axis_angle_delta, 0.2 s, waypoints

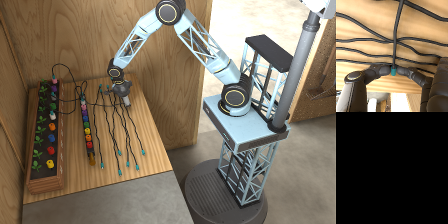R 531 -404 885, -14 -8 -99, 8 -99 7, 12, tips 0 -14 158, 30 122 159, 0 21 158, -30 125 157. Base. Camera 823 1014 2073, -28 -70 -66, -93 36 2

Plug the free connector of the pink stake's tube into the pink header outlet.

position: 0.0 0.0 -0.3; rotation: 0.85 0.50 0.16 0.3; gripper: 1.2; thumb: 0.0 0.3 0.0; index: 0.0 0.2 -0.3; middle: 0.0 0.1 0.2; ring: 0.0 0.0 0.1
base: 0.0 0.0 0.0
